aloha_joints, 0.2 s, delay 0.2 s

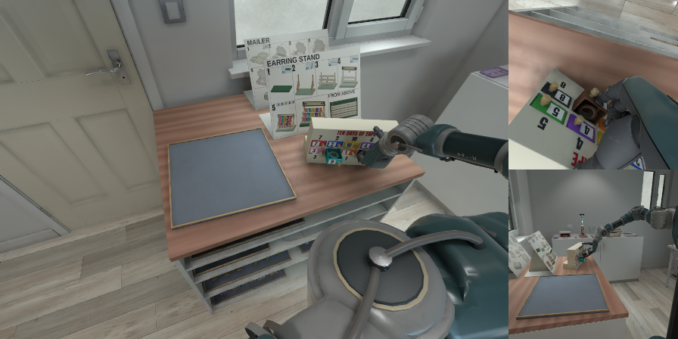R joints 79 132 -107 102 -109 36 37, 156 -723 931, 55 -76 -35, -20 29 -94, 70, tips 15 -12 123, 14 102 125, 6 43 72, -9 40 64, -21 40 58. Torso joints 701. Base. Head -50 48. Camera 96 -59 1422, 44 -52 -74, -77 -64 0
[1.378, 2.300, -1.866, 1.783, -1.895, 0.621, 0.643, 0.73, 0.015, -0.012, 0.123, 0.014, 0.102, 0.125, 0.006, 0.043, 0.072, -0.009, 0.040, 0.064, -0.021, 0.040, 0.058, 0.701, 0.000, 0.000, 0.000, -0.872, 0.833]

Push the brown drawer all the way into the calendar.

[1.398, 2.288, -1.890, 1.767, -1.938, 0.589, 0.672, 0.57, 0.015, -0.004, 0.124, 0.015, 0.101, 0.126, 0.006, 0.043, 0.072, -0.010, 0.040, 0.063, -0.021, 0.040, 0.057, 0.700, 0.000, 0.000, 0.000, -0.872, 0.833]
